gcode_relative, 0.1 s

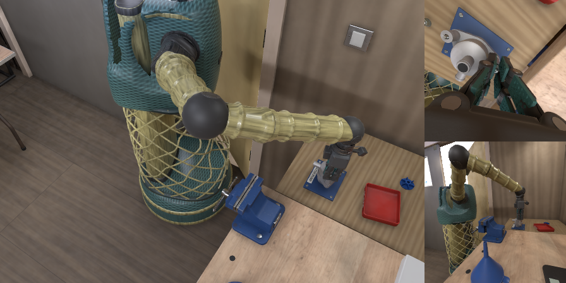R 692 -428 104, 0 0 -100, -2 -100 0, 8. Base. Camera 468 -1265 1199, -15 62 -77, 97 23 0

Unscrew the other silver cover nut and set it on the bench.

G91 G1 X0.3 Y-1.0 Z1.0 A0.2 B0.1 C2.6 S0.2
